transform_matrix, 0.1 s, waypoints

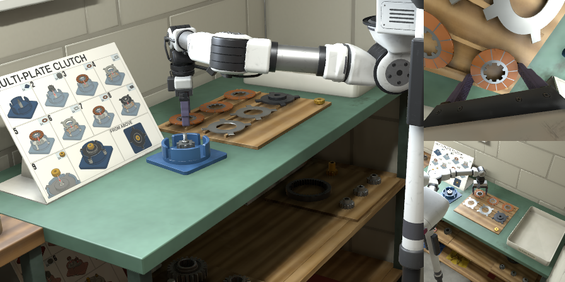R 840 -6 34, 0 0 -100, -59 81 0, 98. Base. Camera -336 1479 649, 56 -76 -35, -82 -58 -6
matrix: -0.808 -0.589 0.003 0.840 -0.589 0.808 -0.001 -0.006 -0.002 -0.003 -1.000 0.034; gripper: 0.098
base: 0.000 0.000 0.000

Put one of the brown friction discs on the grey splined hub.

matrix: -0.810 -0.587 0.006 0.828 -0.587 0.810 -0.004 0.006 -0.003 -0.007 -1.000 0.075; gripper: 0.088
